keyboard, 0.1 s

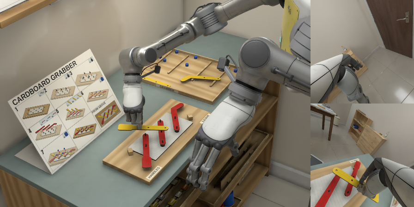R -93 1057 1366, 6 100 0, -9 1 -100, 0, tips 17 41 133, 18 62 134, 7 49 68, -11 47 61. L 94 679 741, 0 100 0, 72 0 70, 104, tips 9 10 133, 25 -112 135, 6 -113 135, -11 -113 131. Base. Camera 1159, -2 58 82, 100 4 0

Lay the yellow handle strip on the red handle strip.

R> a1 f2 s10 q4
